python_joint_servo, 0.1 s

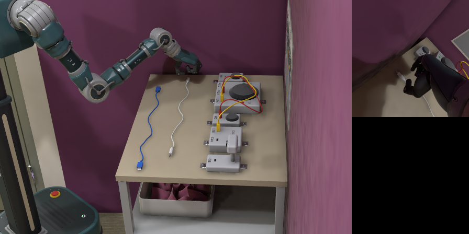R joints 21 12 13 92 -2 -79 20, 590 -347 838, 4 6 -100, 83 -55 0, 15, tips 18 26 106, 18 68 107, 6 44 74, -10 40 66, -22 39 59. Torso joints 717. Base. Camera -860 -1865 1981, 56 63 -54, 72 -70 -6
arm.servo_j([0.363, 0.209, 0.224, 1.614, -0.040, -1.381, 0.352])
arm.gripper.move(0.015)
arm.move_thumb(0.018, 0.026, 0.106)
arm.move_index(0.018, 0.068, 0.107)
arm.move_middle(0.006, 0.044, 0.074)
arm.move_ring(-0.010, 0.040, 0.066)
arm.move_little(-0.022, 0.039, 0.059)
torso.move(0.717)
base.move(0.000, 0.000, 0.000)

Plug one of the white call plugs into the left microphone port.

arm.servo_j([0.361, 0.207, 0.222, 1.608, -0.042, -1.372, 0.354])
arm.move_thumb(0.017, 0.026, 0.106)
arm.move_little(-0.021, 0.039, 0.059)
